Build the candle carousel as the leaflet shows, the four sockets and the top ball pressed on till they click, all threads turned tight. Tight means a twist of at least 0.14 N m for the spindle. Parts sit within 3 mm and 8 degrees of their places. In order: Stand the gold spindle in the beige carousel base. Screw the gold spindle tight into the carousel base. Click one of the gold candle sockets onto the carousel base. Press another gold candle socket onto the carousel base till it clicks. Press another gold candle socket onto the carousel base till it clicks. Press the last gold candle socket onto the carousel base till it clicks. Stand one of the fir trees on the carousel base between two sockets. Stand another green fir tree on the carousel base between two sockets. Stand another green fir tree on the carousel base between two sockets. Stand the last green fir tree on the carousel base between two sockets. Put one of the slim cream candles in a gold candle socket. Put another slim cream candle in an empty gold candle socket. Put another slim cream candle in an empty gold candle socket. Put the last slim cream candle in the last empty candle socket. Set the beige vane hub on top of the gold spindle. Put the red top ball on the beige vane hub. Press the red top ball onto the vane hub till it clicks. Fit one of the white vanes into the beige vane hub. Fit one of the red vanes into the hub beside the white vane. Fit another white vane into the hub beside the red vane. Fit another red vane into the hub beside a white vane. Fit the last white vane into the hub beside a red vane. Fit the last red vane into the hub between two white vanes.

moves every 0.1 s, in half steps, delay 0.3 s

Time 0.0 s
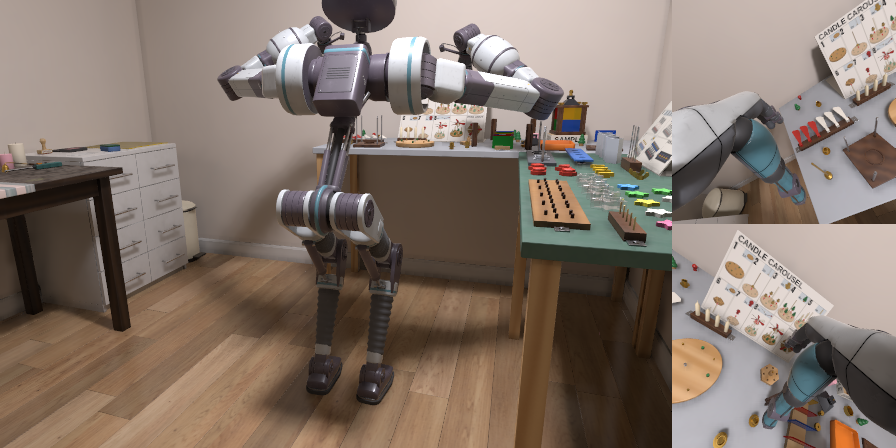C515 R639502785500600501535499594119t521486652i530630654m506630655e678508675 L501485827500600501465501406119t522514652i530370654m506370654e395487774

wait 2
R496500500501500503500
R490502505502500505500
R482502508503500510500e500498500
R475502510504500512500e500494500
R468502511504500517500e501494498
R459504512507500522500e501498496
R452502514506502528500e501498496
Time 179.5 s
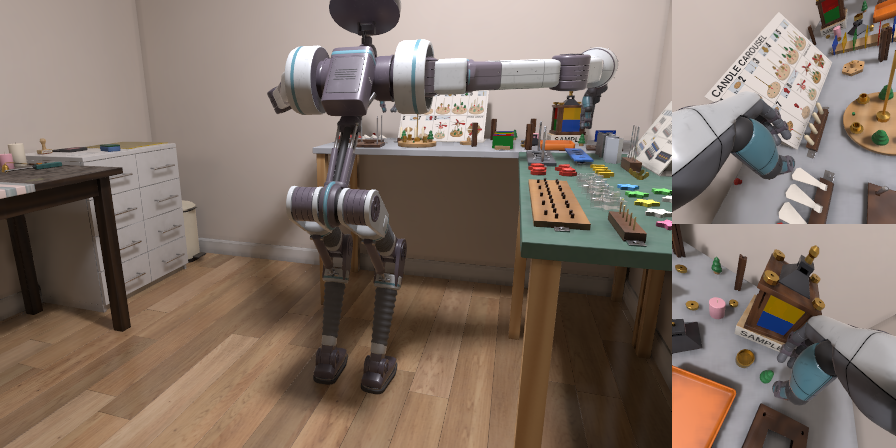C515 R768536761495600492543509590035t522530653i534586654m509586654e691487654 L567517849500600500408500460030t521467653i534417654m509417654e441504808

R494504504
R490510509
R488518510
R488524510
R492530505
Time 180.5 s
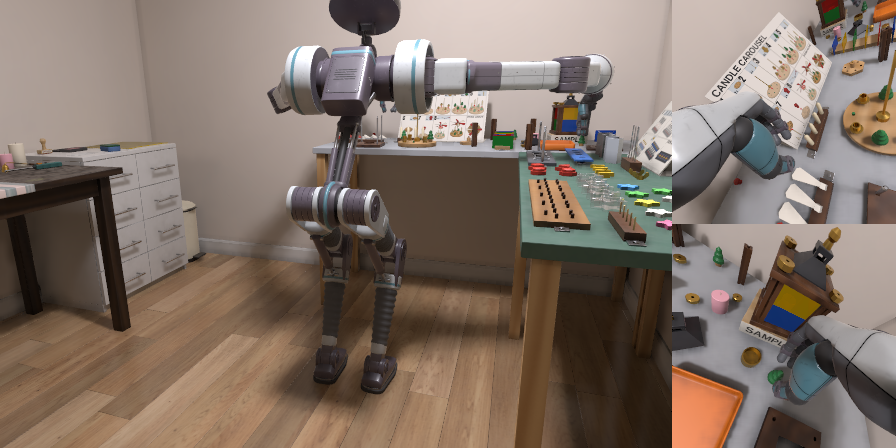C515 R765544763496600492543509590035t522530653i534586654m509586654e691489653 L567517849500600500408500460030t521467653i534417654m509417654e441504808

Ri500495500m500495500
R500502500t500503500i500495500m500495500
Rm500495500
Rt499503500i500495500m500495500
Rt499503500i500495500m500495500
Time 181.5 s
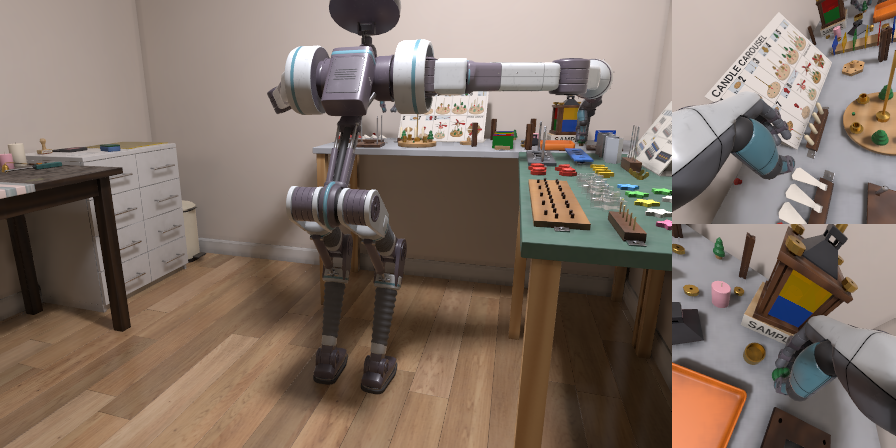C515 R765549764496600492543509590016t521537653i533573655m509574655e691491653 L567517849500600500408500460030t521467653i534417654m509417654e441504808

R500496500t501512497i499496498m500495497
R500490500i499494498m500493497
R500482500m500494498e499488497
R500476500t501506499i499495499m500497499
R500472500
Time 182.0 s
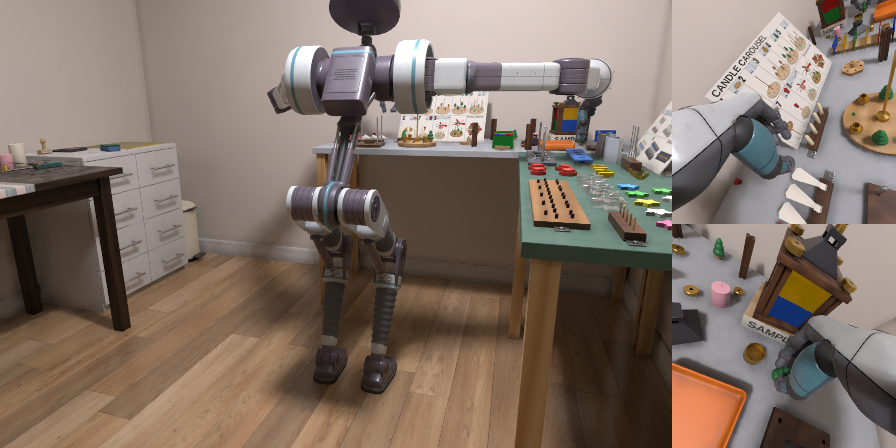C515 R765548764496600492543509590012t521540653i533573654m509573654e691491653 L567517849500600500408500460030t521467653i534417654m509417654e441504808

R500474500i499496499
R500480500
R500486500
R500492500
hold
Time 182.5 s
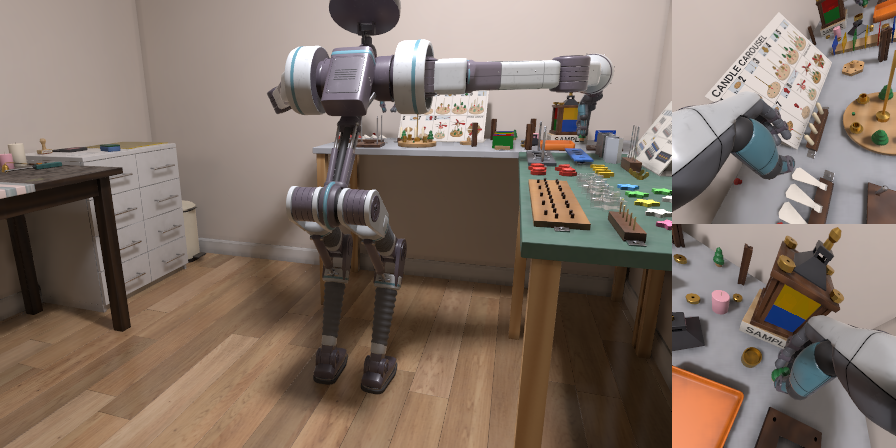C515 R765543763496600492543509590012t521539653i534572655m509572654e691488653 L567517849500600500408500460030t521467653i534417654m509417654e441504808

hold
hold
R489488496500498500500
R478472491500496500500
R465454486502492501500
R453444482502488501500
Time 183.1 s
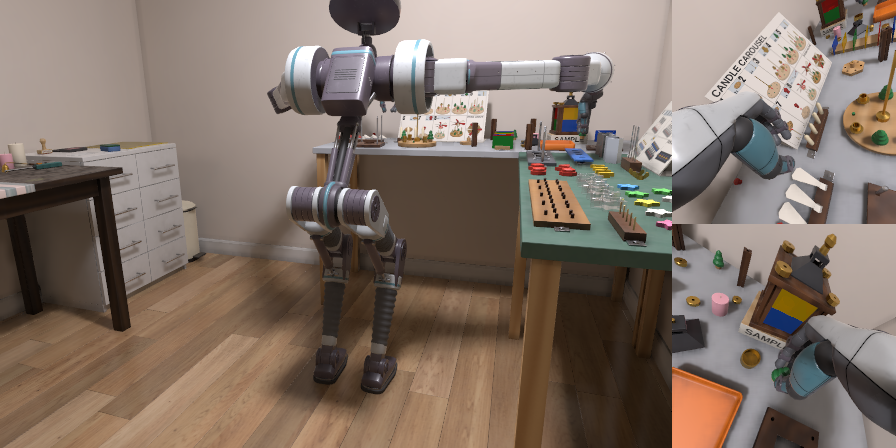C515 R765541763496600492543509590012t521539653i534572655m509572654e691488653 L567517849500600500408500460030t521467653i534417654m509417654e441504808

R440434479502486501500
R431428480502484501500t501509497i499495498
R420432485501482503500t501510497m500496499
R414444491501482503500i499494498
R406460498501482503500
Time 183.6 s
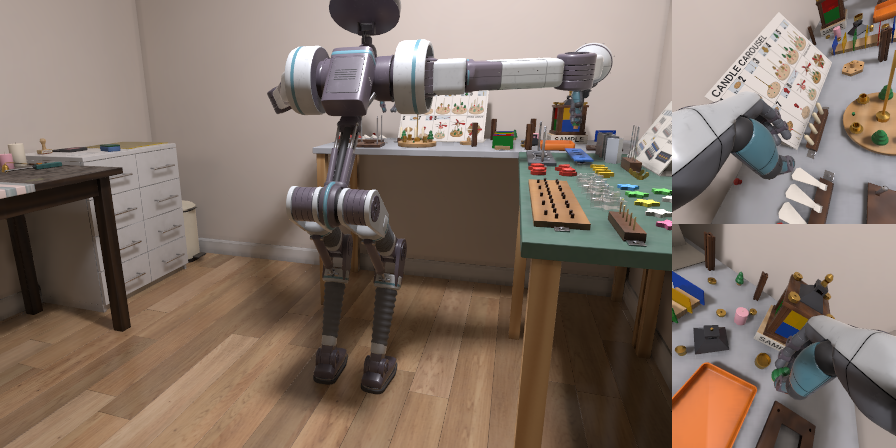C515 R754528759497600493535507593012t521539653i534572655m509572654e690487644 L567517849500600500408500460030t521467653i534417654m509417654e441504808

R399474506501482503500
R390488514501482503500t501510497
R386498518501482503500
R385500520501480503500
R387502521501480503500
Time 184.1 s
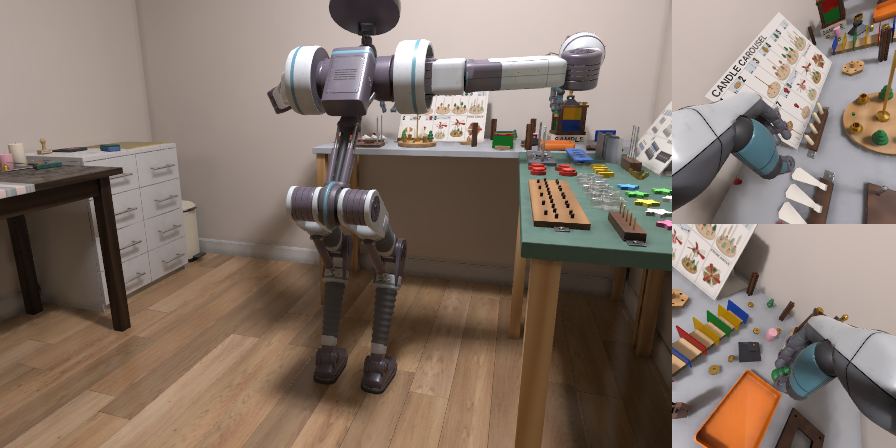C515 R730517758499600494520506598012t522540653i534572654m509572654e689486634 L567517849500600500408500460030t521467653i534417654m509417654e441504808

R385502520501482503500
R385502520501482503500e499494502
R384500522501482503500e502492507 Le504502501
R386500525503482503500
R382500530503480503500
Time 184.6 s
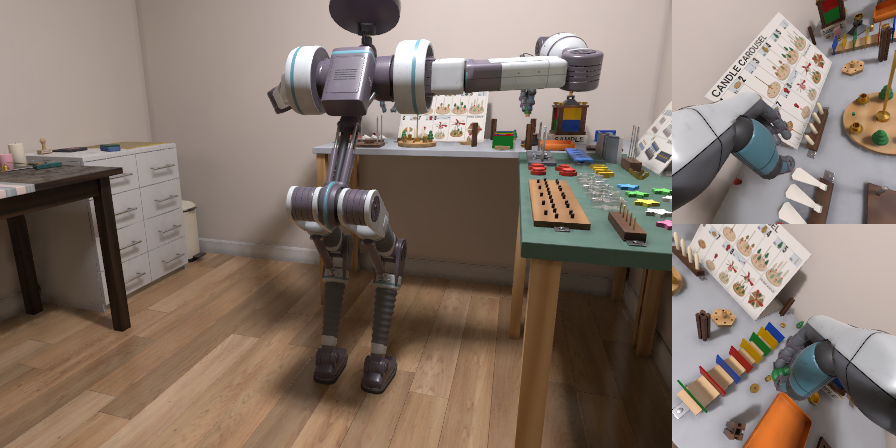C515 R701517763500600495504505600012t522540653i534572654m509572654e688486631 L567517849500600500408500460030t521467653i534417654m509417654e441504808

R382496534502480501500t501506499i499496499m500498499
R390502537502482501500t501507499i499495499m500497499
R392500542501482503500t501506499i499496499m500498499
R395502545501482503500t501508498i499495498m500497499e508492557
R396502548502482501500t501507498i499496498m500498499e506490562
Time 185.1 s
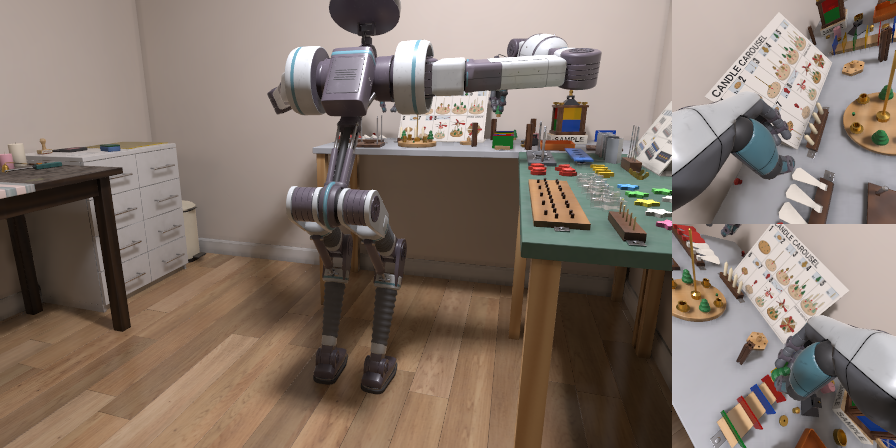C515 R673517771500600497488503599012t522539653i534572655m509572654e689485635 L567517849500600500408500460030t521467653i534417654m509417654e442504809

R396500548504482501500e504488568
R394500547502482501500e503490576
R396500548502482501500e499492581
R396502548502482501500e497490580
R400502549504482501500
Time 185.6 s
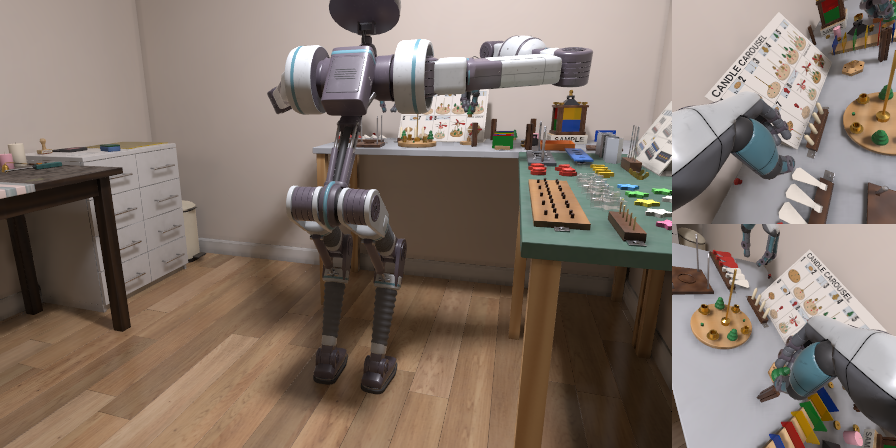C515 R646517782500600499472501596012t522539653i534572654m509572654e691483651 L567517849500600500408500460030t521467653i534417654m509417654e442504808

R402510550504482501500m499497499
R411520554502484501500t501509498i499495499
R420530559502484501500t501507498e484502586
R429544563504482501500m500498499e481508583
R439554564504482501500t501508498m500497499e481518576
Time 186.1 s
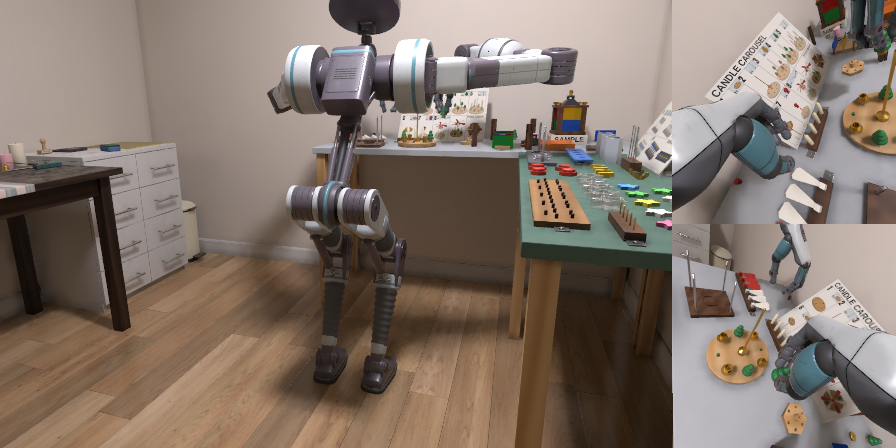C515 R620518795500600500457500590012t522540653i534572654m509572654e689481673 L567517849500600500408500460030t521467653i534417654m509417654e442504808

R452560559504486501500t501509498i499494498e481524568
R466560551502488501500t501510497m500496498e484526554
R477552538502490501500e488524538
R484544526502494501500e489520528
R492530514e496512511
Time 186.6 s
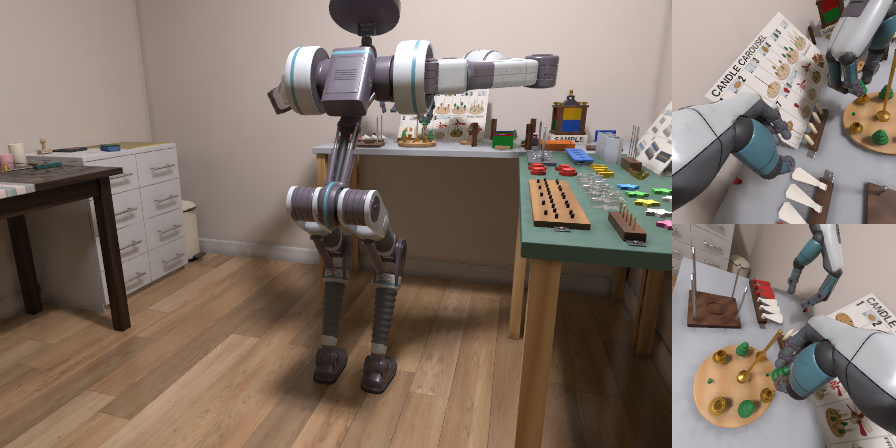C515 R604530811500600501445499584012t522540653i534572655m509572654e684484695 L567517849500600500408500460030t521467653i534417654m509417654e442504808

R496520505t500506498i499496498m500498499
R500510500
Rm500498500
Ri499496499
hold
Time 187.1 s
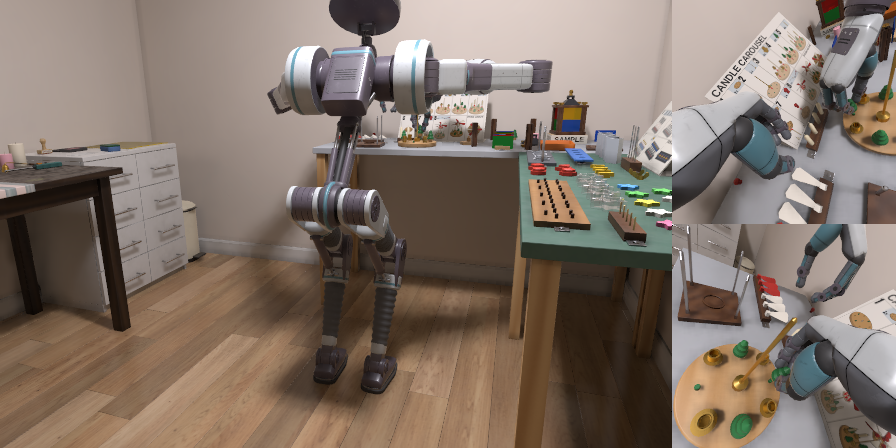C515 R601539816499600502442498581012t521539653i534572654m509572654e682488701 L567517849500600500408500460030t521467653i534417654m509417654e442504808

hold
R499504497503500499500
R498508495505500498500
R498510493505498498500
R500508494504500500500
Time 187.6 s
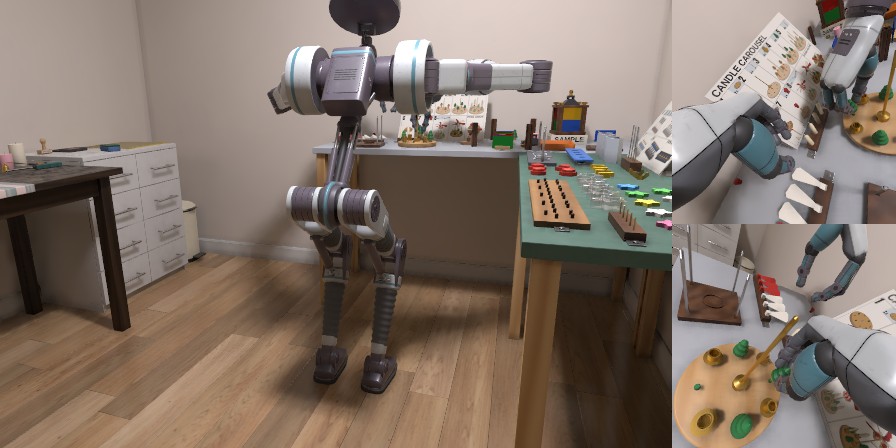C515 R601539816499600502442498581012t521539652i534572655m509573655e682488701 L567517849500600500408500460030t521467653i534417654m509417654e442504808

R500506496
R499506497
R500506500
R500506500
R500504500
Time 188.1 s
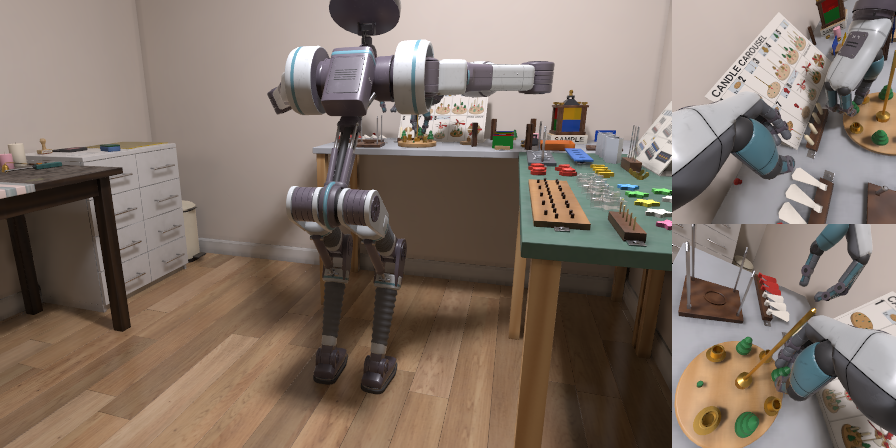C515 R600541815500600506442495581012t521539652i534572655m509573655e683490699 L567517849500600500408500460030t521467653i534417654m509417654e442504808

R500504500
R500506500
R500508500
R500508500
R500506500
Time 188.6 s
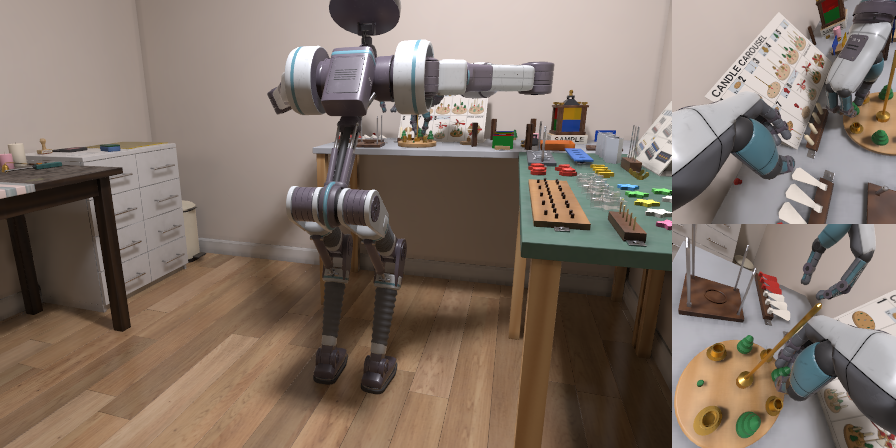C515 R600543815500600506442496581012t521539652i534572655m509573655e683490699 L567517849500600500408500460030t521467653i534417654m509417654e442504808

R500504500
Rt502508498i499495498m500497498
Rt502509498m500496498
Rt502510498i499494498
Rt501508498i499496499m500497499
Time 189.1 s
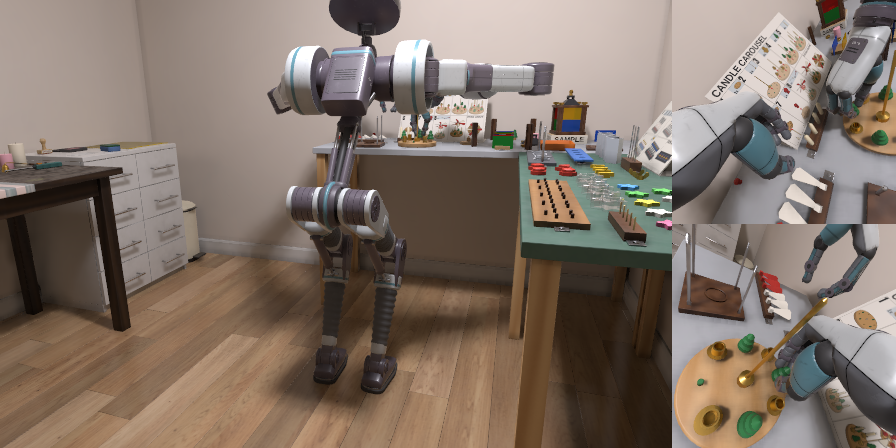C515 R600544815500600506442495581012t521539652i534572654m509572655e683491699 L567517849500600500408500460030t521467653i534417654m509417654e442504808

R500504500500498500500t500503500i500499500m500499500
Rt500499500i500501500m500501500
hold
Rt500499500i500501500m500501500
R500502500500502500500i500501500m500501500
Rt500497500i500503500m500504500
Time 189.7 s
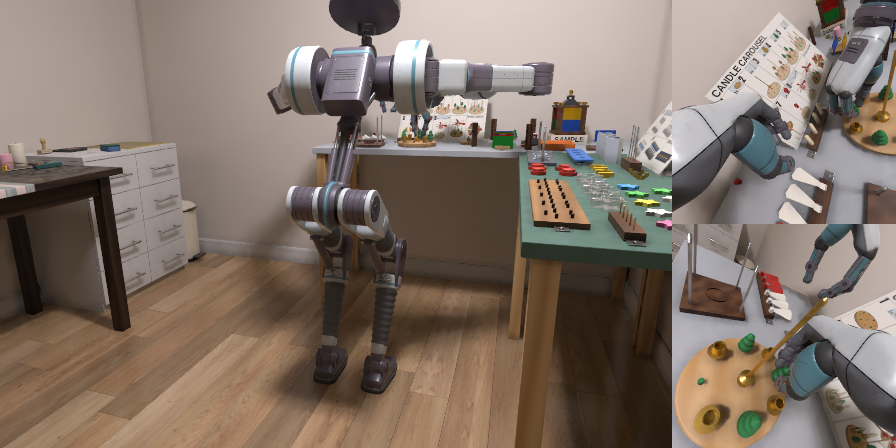C515 R600544814500600506441495581013t521538653i534572654m509572654e683491699 L567517849500600500408500460030t521467653i534417654m509417654e442504808

R500500500t500493500i500510500m500510500
Rt500493500
R500492500t500497500i500506500
R500484500t500501500i500501500m500501500
R500474500t500503500i500499500m500499500
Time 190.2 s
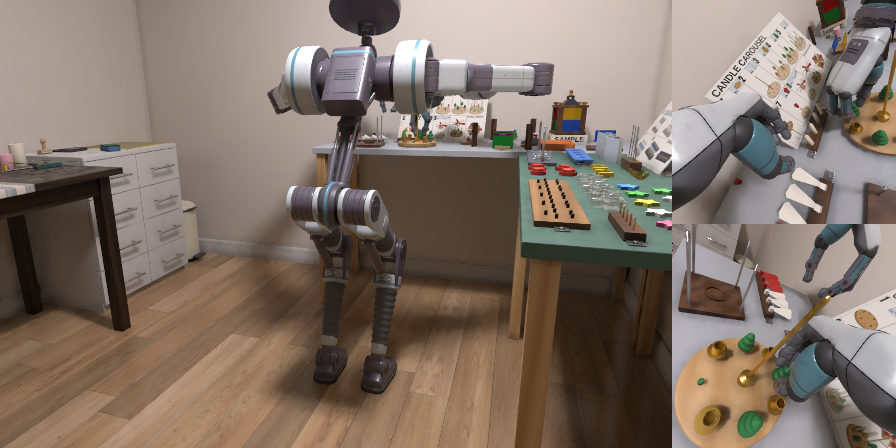C515 R600544815501600506442496581023t521534653i534577654m509578654e683491699 L567517849500600500408500460030t521467653i534417654m509417654e442504808

R502470501
R503460499e501478498
R508454497
R518450487501500498500
R531450480
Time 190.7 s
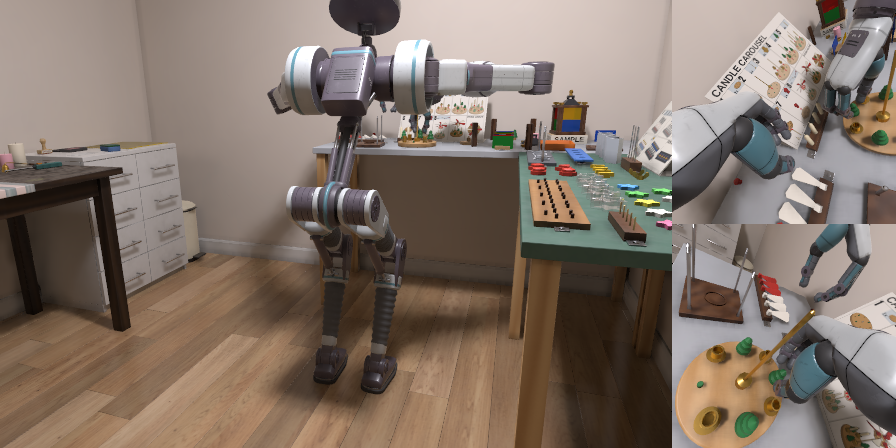C515 R600540815500600506442495581029t521533653i534582654m509582654e683490699 L567517849500600500408500460030t521467653i534417654m509417654e442504808

R549448474501500496500
R565452471e516480448
R579458472500500494500e514480446
R593468476500500494500e515492444
R602478485500498494500e513500449
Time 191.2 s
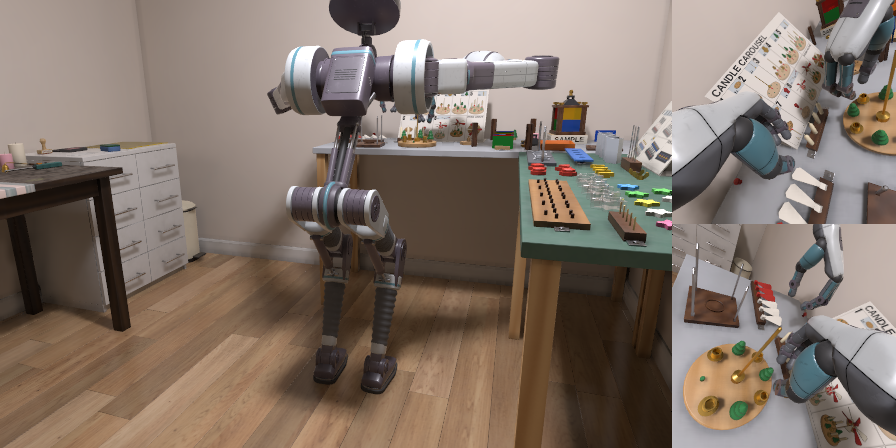C515 R607528811502600507442496581028t521533653i534582654m509582654e685485693 L567517849500600500408500460030t521467653i534417654m509417654e442504808

R607490496500498494500e509504459
R609490505503500493500e505500470
R611500506501500492500e505504476
R612502509501500492500e504504478
R613500513e502500484
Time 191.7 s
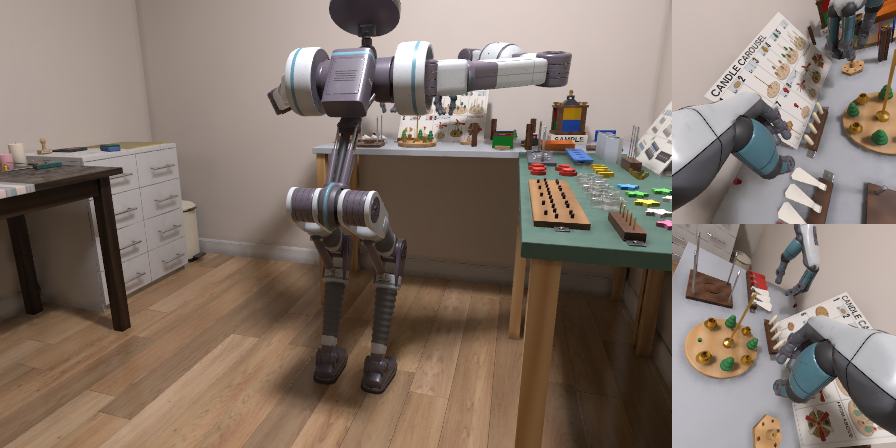C515 R630520806507599508441497580028t521533653i534582654m509582654e688483680 L567517849500600500408500460030t521467653i534417654m509417654e442504809

R611500517502500494500
R609502518501500492500
R608502526502500490500
R604500536503500493500
R602500541503500493500e493496534
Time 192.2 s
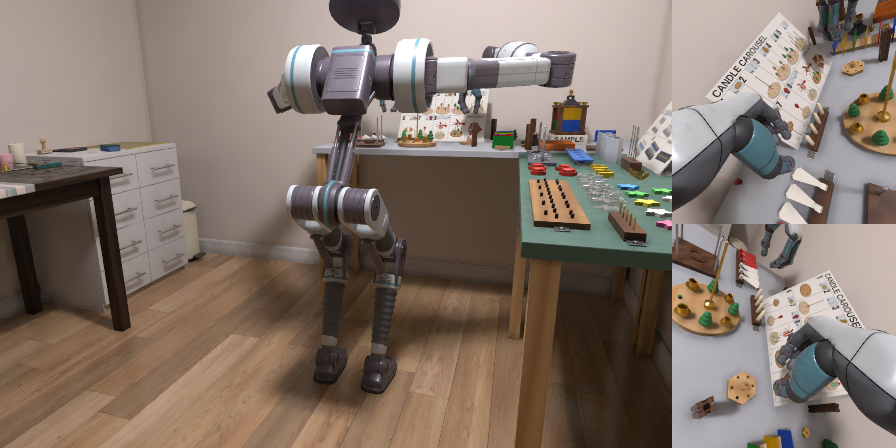C515 R659520809512599510440499580028t521533653i534582654m509582654e689484675 L567517849500600500408500460030t521467653i534417654m509417654e441503808

R603502544501502492500e491492541
R602498547502502490500
R601498549504500491500
R598502552504500491500
R593508555503500493500
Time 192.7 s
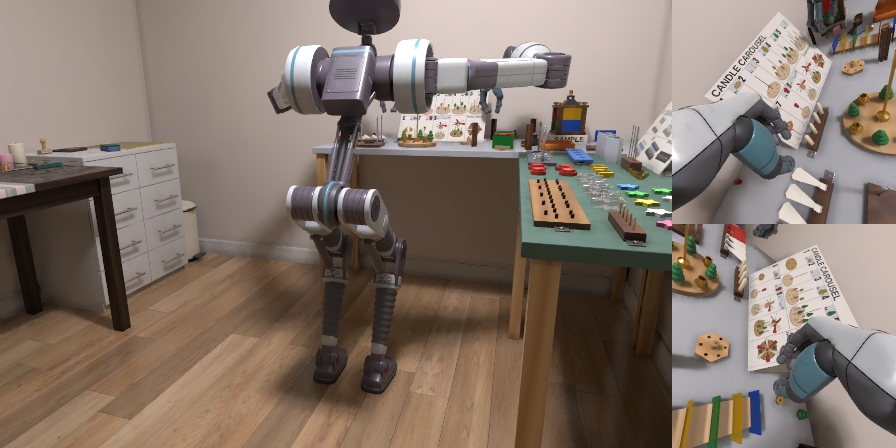C515 R687520817517598511440501580028t521533653i534582654m509582654e688484682 L567518849500600500408500460030t521467653i534417654m509417654e442504808

R583514562502500490500e468492589
R572520568502500490500
R557522569502502490500
R544524564503502493500
R533520553503500493500
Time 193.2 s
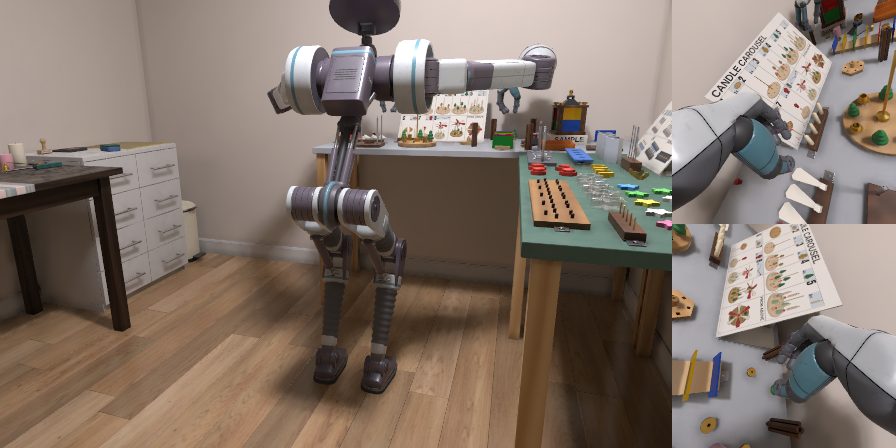C515 R712521831522597513440503580028t521533653i534582654m509582654e682484701 L567517849500600500408500460030t521467653i534417654m509417654e442504808

R523516541
R510510523
R503504510500502496500
hold
hold
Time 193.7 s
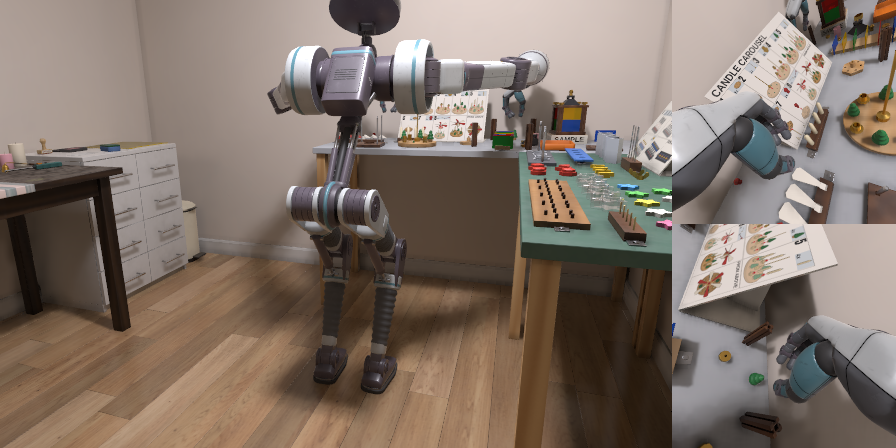C515 R723527845526595515440504580028t521533653i534582654m509582654e669484725 L567517849500600500408500460030t521467653i534417654m509417654e442504808

hold
R499500502
R499500504
hold
hold
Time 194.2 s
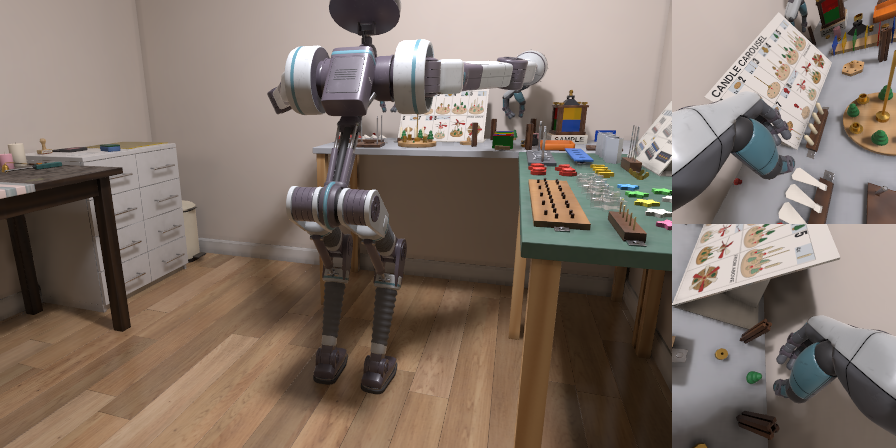C515 R723527846528595515441505580028t521533653i534582654m509582654e668484726 L567517849500600500408500460030t521467653i534417654m509417654e442504808

hold
R499508497
R498516495
R500526496
R500530496
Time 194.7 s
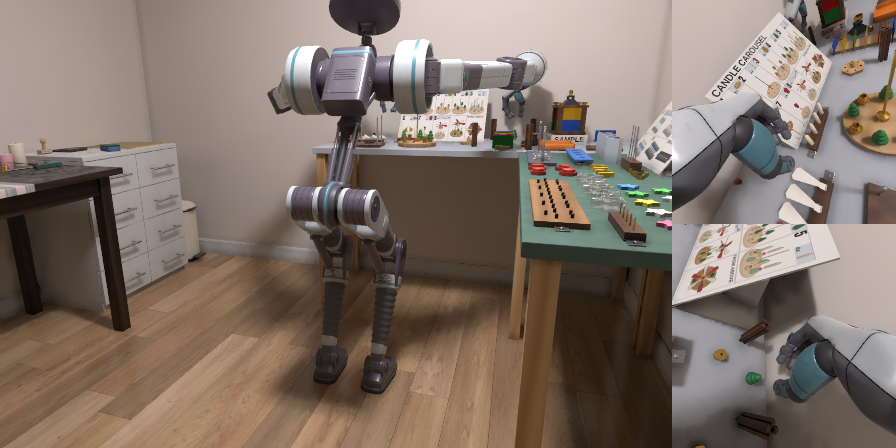C515 R723527847528595515441505580028t521533653i534582654m509582654e668484727 L567517849500600500408500460030t521467653i534417654m509417654e442504808

R499536497
R498538499
R500538500
R500536500e503508497
R500536500e501510498
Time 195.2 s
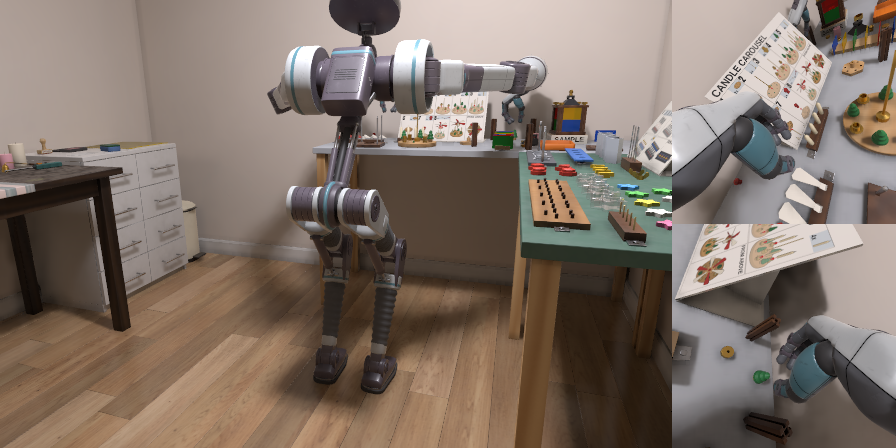C515 R723535845528595514441505580028t521533653i534582654m509582654e670488724 L567517849500600500408500460030t521467653i534417654m509417654e442504808

R500536500
R501538498
R500534500t500501500i500499500m500499500
R500526500t500504500i500495500m500495500
R500518500
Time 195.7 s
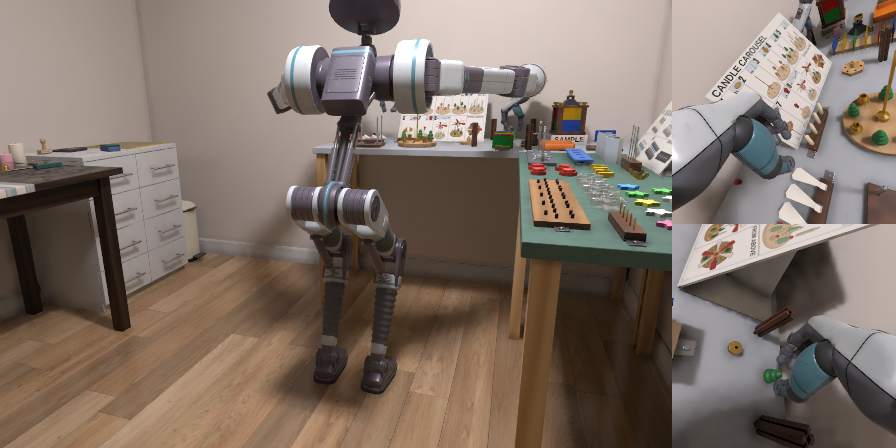C515 R723544846528595514441505580028t521533653i534582654m509582654e670492723 L567517849500600500408500460030t521467653i534417654m509417654e442504808

R500510500t500504500i500495500m500495500
Rt500504500i500495500m500495500
R500500500i500495500m500495500
Rt500499500i499500500m500495500
Rt500502499i499499499m500499499
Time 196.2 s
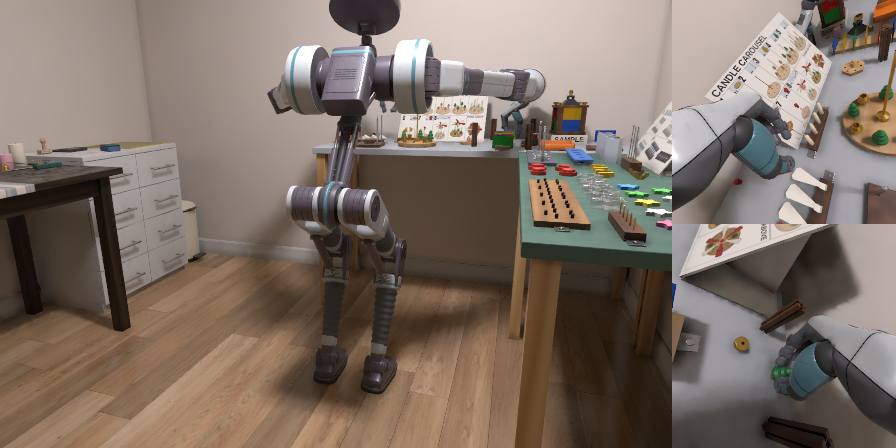C515 R723549846528595515441505580018t521538653i534577655m509576654e670495723 L567517849500600500408500460030t521467653i534417654m509417654e442504808

Rt501507498i499497499m500499499
R500494500t501510498i500496499m500499499
R500486500m500498499
R500474500i499495499m500497499
R500466500m500496498
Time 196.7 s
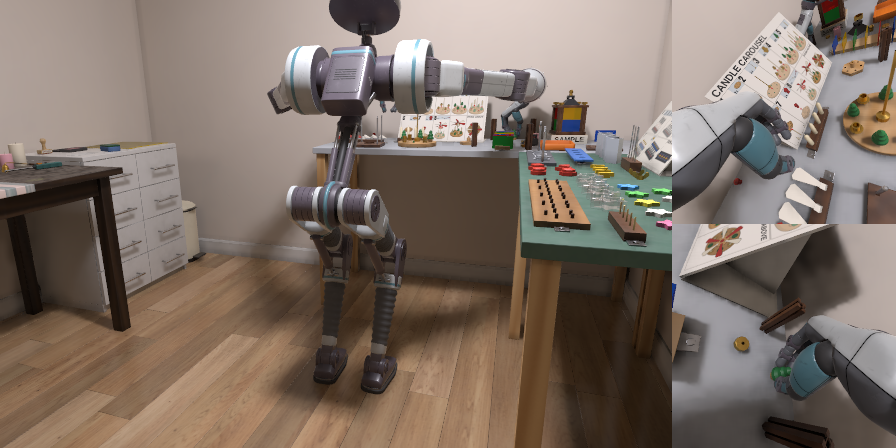C515 R723549846528595515441505580014t521539653i533575655m509574654e670495723 L567517849500600500408500460030t521467653i534417654m509417654e442504808

R500462500t500507498
R500460500
R500462500t500508498
R499464502
R500472500
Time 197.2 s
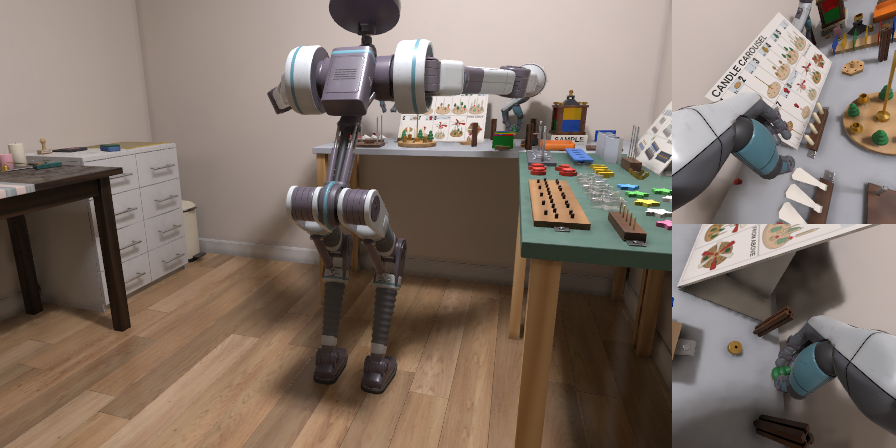C515 R723542845528595515441505580013t521540653i533574655m509573654e671492723 L567517849500600500408500460030t521467653i534417654m509417654e442504808

R500480500
R500490500
hold
hold
hold
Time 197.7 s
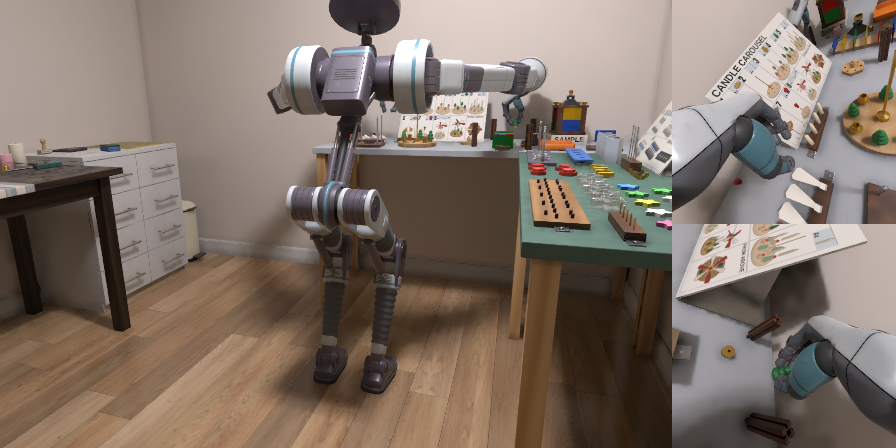C515 R723534845528595515441505580013t521540653i533574655m509573654e670489724 L567517849500600500408500460030t521467653i534417654m509417654e442504808

hold
R501500498
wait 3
R496488488e516492476
R490476475499498502500e525486456
R484460458
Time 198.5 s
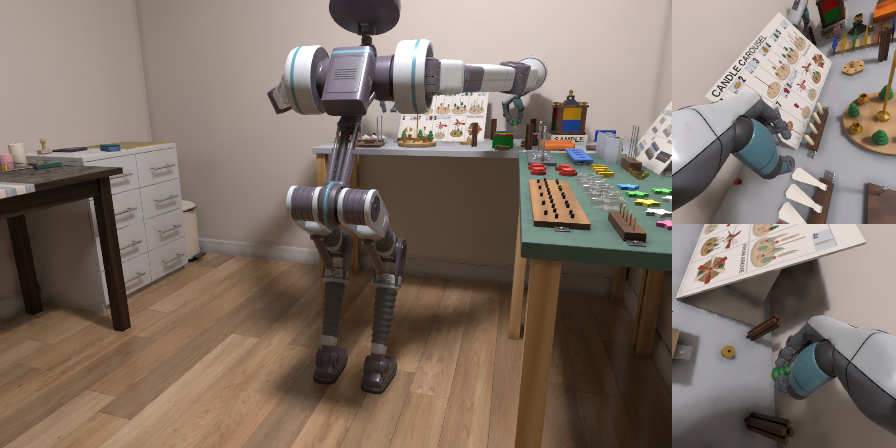C515 R723534845528595515441505580013t521540653i533574655m509573654e670488723 L567517849500600500408500460030t521467653i534417654m509417654e442504808

R477452448500496504500t501509498i499495498
R468446438500496504500t501510497i499494498m499496499
R457446432500494504500
R444454429499494504500e538486407
R435464430498494506500m500496498e531488413
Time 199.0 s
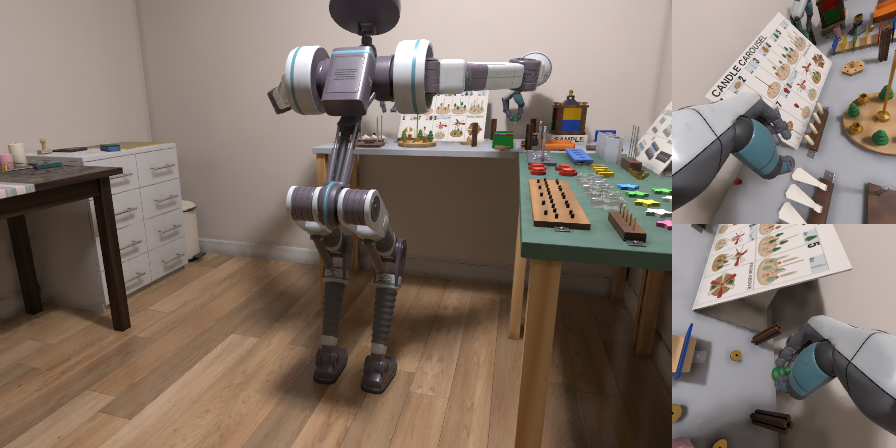C515 R720527838527595515440505580013t521540653i533574655m509573654e677486712 L567517849500600500408500460030t521467653i534417654m509417654e442504808

R423478432498494506500e526498416
R415488436500494506500e523502419
R408498437498494506500e518502425
R406498438498494506500e514504430
R405498440498494506500e511506438
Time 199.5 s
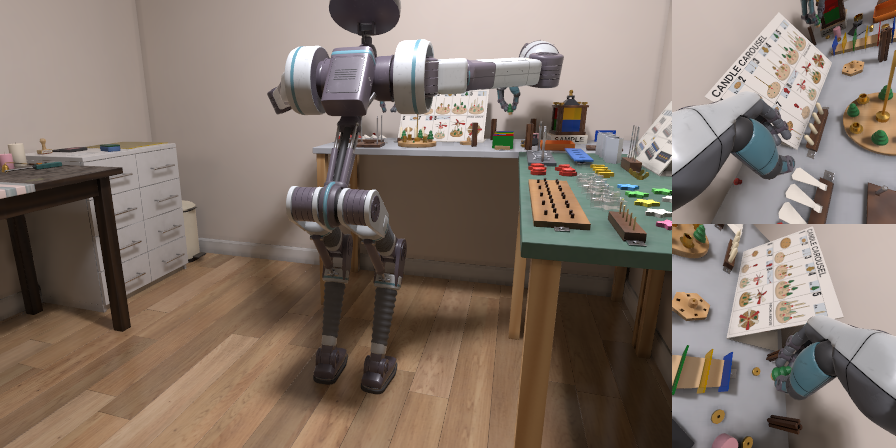C515 R705517821525596516436504577013t521540653i533574655m509573654e686483688 L567517849500600500408500460030t521467653i534417654m509417654e442504808

R403500439497496507500e508504439
R403502441497496507500e506500445
R404500444500494506500
R402500448500494506500
R398500453498494506500
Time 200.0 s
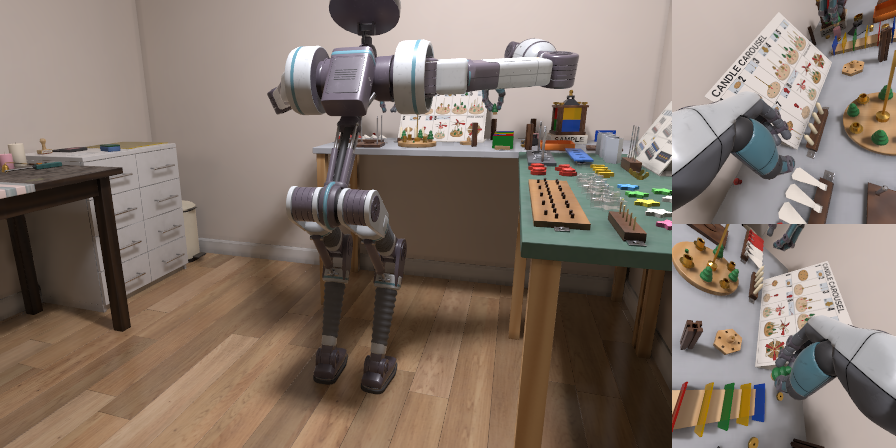C515 R681516805521596516433503574013t521540653i534574655m509573654e690484670 L567518849500600500408500460030t521467653i534417654m509417654e442504808

R395500460498494506500
R393500466498494506500
R392500469498494506500e500494500
R392500469498494506500e499488502
R392498469499494504500
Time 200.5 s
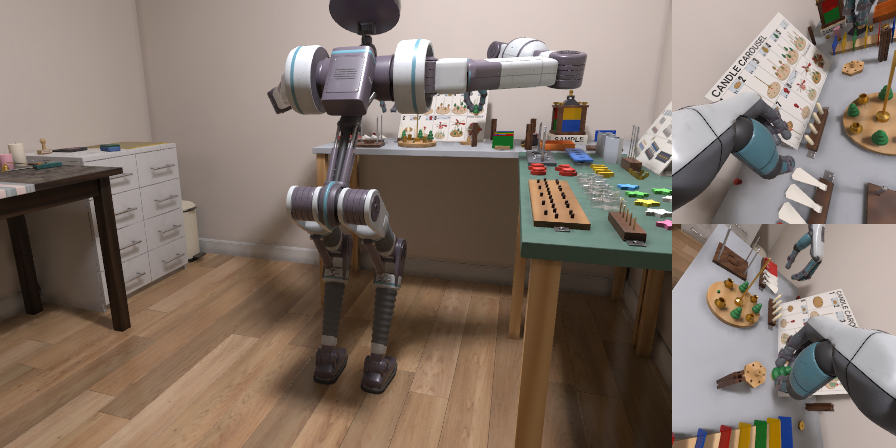C515 R655516793518597517430501571013t521540653i534574655m509573654e691485660 L567517849500600500408500460030t521467653i534417654m509417654e442504808

R391498471500494504500
R390504473500494506500
R395510477
R401520486498496506500
R404530493499494504500e495496547
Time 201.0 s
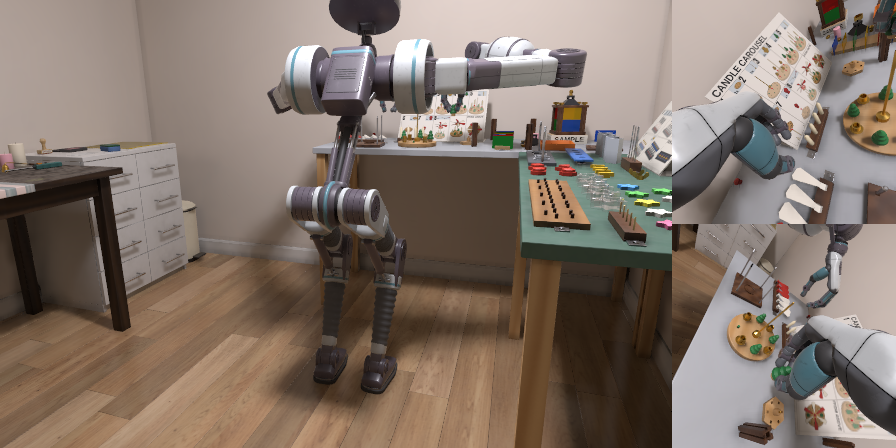C515 R628516785514598517426499568013t521540653i534574655m509573654e691483661 L567517849500600500408500460030t521467653i534417654m509417654e442504808

R411544504499494504500
R417554511500494504500
R430562516
R445560515500496504500
R461552513
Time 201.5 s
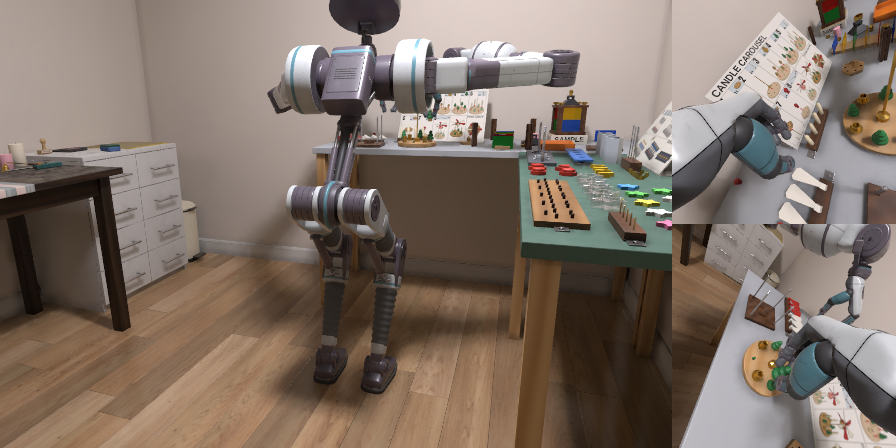C515 R602522782511598516424498565013t521540653i534574655m509573654e690483672 L567517849500600500408500460030t521467653i534417654m509417654e442504808

R473542509e495512524
R485530505
R493520502
Rt500510498
hold
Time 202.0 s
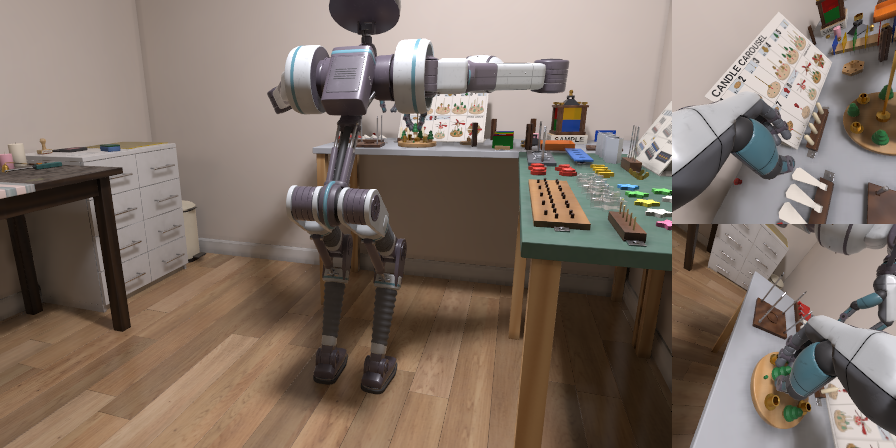C515 R589536785508598516422496563013t521540653i534574655m509573654e688489683 L567517849500600500408500460030t521467653i534417654m509417654e442504808

hold
hold
R500502500
R500504500
R501508498501498498500
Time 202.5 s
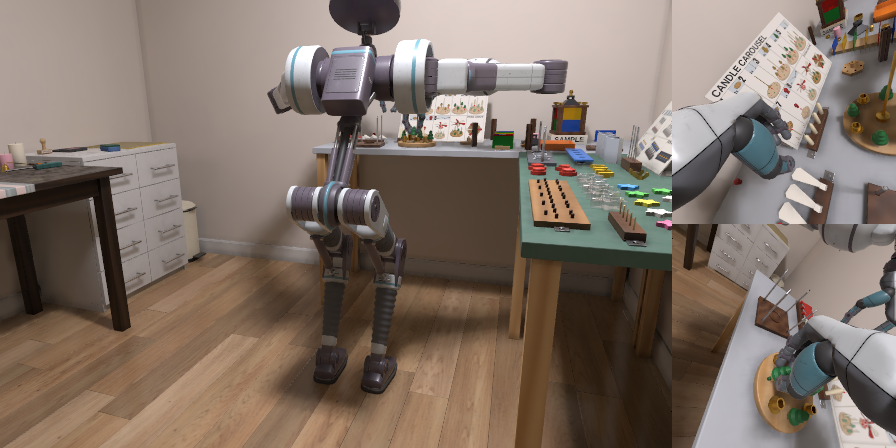C515 R588539786507598517422495563013t521540653i533574655m509573654e688489684 L567517849500600500408500460030t521467653i534417654m509417654e442504808

R501510498
R500510500501500498500
R500508500
R500506500
R500506500
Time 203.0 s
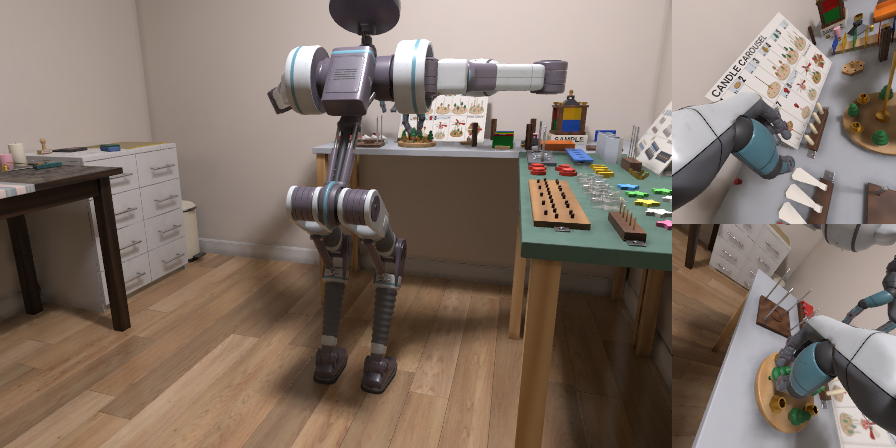C515 R588540785508598517422496562013t521540653i533574655m509573654e688490684 L567517849500600500408500460030t521467653i534417654m509417654e442504808

R500506500
R500506500
R500506500
R500506500
R500506500
